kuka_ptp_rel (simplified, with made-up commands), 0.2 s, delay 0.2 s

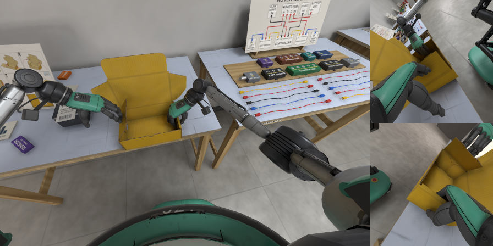R joints 46 16 -47 69 74 -76 -70, 486 -11 804, 0 1 -100, -17 99 1, 3, tips 16 40 122, 19 58 124, 5 58 124, -12 59 120, -27 59 109. L joints 26 54 -18 99 90 -84 -60, 440 273 913, 0 1 -100, -17 99 1, 96, tips 15 12 123, 21 -104 125, 4 -105 125, -13 -107 122, -28 -104 102. Torso joints 292. Base. Head -5 50. Camera 105 -7 1338, 58 -6 -81, -9 -100 1

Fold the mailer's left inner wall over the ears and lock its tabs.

R: GRIP(0.4)
L: PTP_REL {A1 -0.67, A2 -1.29, A3 -1.27, A4 -0.78, A5 -1.67, A6 1.64, A7 -0.58}
